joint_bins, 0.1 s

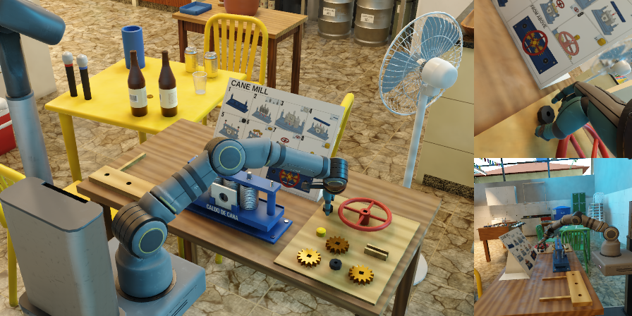R joints 19 57 -28 62 66 57 -86, 589 -250 21, 0 0 -100, 94 33 0, 34, tips 13 8 105, 13 72 105, 5 37 62. Torso joints 474. Base. Camera -652 -720 985, 72 46 -52, 53 -85 0

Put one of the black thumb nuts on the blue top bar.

128 128 128 128 128 128 128 83 128 128 128 128 131 128 128 128 128 128 128 128 128
